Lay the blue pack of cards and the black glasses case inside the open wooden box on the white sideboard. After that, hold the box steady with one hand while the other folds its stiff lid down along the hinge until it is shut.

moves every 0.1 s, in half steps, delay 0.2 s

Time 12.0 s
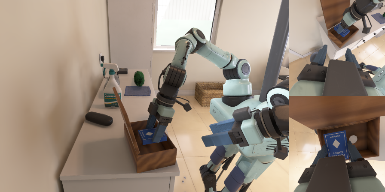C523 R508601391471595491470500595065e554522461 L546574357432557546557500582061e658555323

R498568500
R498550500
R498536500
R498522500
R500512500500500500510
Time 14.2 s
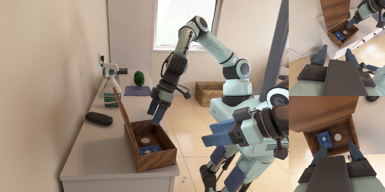C523 R509592411465593493485502599072e559509476 L546574357432557546557500582061e658555323

R456486614494532509500e527476557
R435498607494534509504e511492542
R414514589494532509500e490514525
R400524572496532510504e472530509
R389532554496530510500
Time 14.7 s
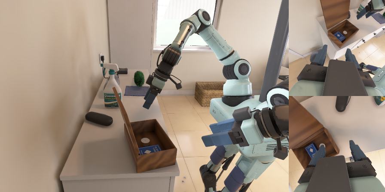C523 R501589437457591498508505600080e566502491 L546574357432557546557500582061e658555323

R385538543496528510504
R381540530496524510500
R382544524496524510503
R381544518496522510500
R386546517497522508503
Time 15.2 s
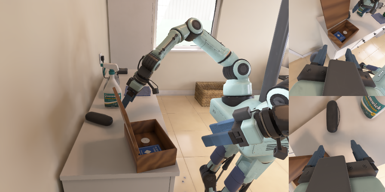C523 R479595447453588505527509596088e557512490 L546574357432557546557500582061e658555323

R398540513497520508500
R417532510497516506500
R448518505
hold
R494502499
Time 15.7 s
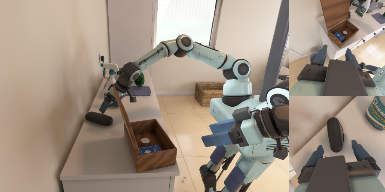C523 R454605452449585511542513590094e547530482 L546574357432557546557500582061e658555323

hold
hold
R500500498
hold
R501498496
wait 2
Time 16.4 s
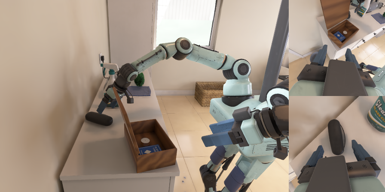C523 R453606451449585511542514590094e545534480 L546574357432557546557500582061e658555323

hold
hold
R487522502500502500500
R475544502
R464564506
R462564508
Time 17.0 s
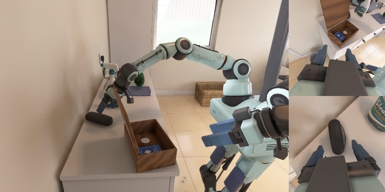C523 R453605451449585511542514590094e545534480 L546574357432557546557500582061e658555323

R466556508
R475544506
R483530505
R489518502
R494508501
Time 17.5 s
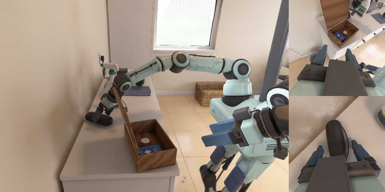C523 R445619452449585511543514589094e542550474 L546574357432557546557500582061e658555323

hold
hold
R500500500500500500472
hold
hold
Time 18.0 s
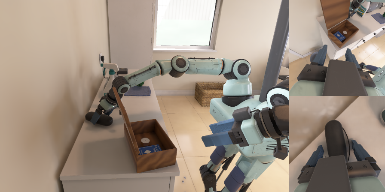C523 R444621453449585511543514589094e542554473 L546574357432557546557500582061e658555323

hold
hold
hold
R500500500500500500495
hold
R500500502
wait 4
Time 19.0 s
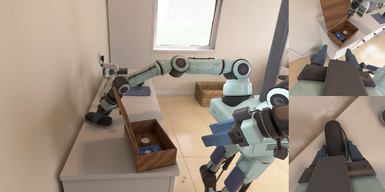C523 R444621453449585511543514589069e542554473 L546574357432557546557500582061e658555323

R504478501
R512456502
R527428498500504500500e509418532
R548418492500510500500e515402533
R572426480498520498500
R594442469496528497500
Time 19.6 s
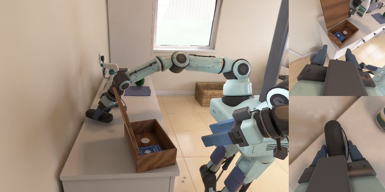C523 R446615453449585512543514589069e542547476 L546574357432557546557500582061e658555323

R610458462496534497500
R616466461497536495500
R617470459497538495500
R615472457497538495500
R613472446497538495500
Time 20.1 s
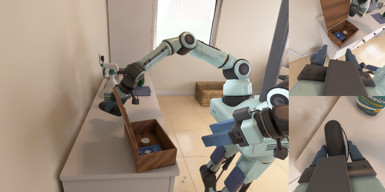C523 R463603448452586518558515580069e549525478 L546574357432557546557500582061e658555323

R608474437497538495500
R598478423497538495500e521484449
R588484412497536495500
R574488399497534495500
R563492393496532497500
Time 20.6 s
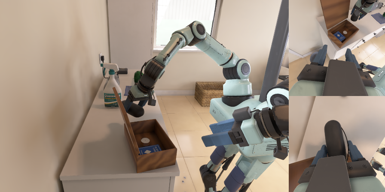C523 R489596435462588529580515558069e556515470 L546574357432557546557500582061e658555323

R550496387498528498500
R538500385498526498500
R524502395498520498500
R514504415498516498500
R507504448
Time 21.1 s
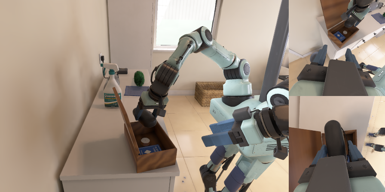C523 R503594412472589535592514537069e559521451 L546574357432557546557500582061e658555323

hold
hold
hold
hold
R498516500
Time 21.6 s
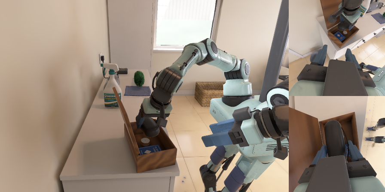C523 R505595400476590537594513530069e561530440 L546574357432557546557500582061e658555323

R498536500
R498558500
R500566500e488528500
R500564500e488528500
R500556500e490526500
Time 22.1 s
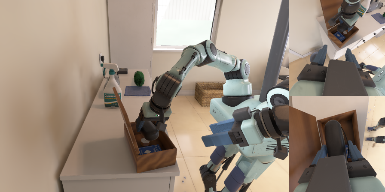C523 R504600400476590537594513530069e560532439 L546574357432557546557500582061e658555323

R500542500
R502530500
R500518500
R500510500500500502510
R498504500500500500507
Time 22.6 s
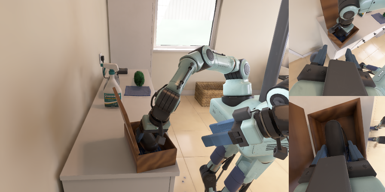C523 R504612400476590537594513530069e559538439 L546574357432557546557500582061e658555323

hold
hold
hold
hold
R502478500 L494518511e498490500
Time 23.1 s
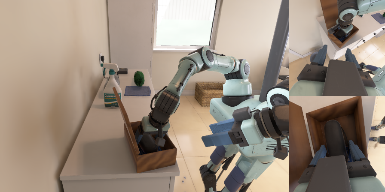C523 R504613400476590537594513530076e558538439 L546574357432557546557500582061e658555323

R500452500 L486540522e492478499
R498420502498500502500 L477566537e481480495
R493402507495500503500 L472580546
R483396517488498508500 L469588551
R469398527481494515500 L469592553
R459402538474492520500 L469592553
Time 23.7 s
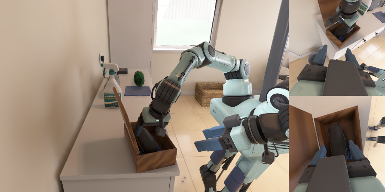C523 R504604401475590536594514530076e559532441 L543582361433557546557500582061e655553322

R452404543470490523500 L469590551e428488484
R450408544468490523500e510422605 L472580546e429490488
R450414542468490523500 L479566537e437496491
R452418534467490525500 L486536522
R449434526468490523504
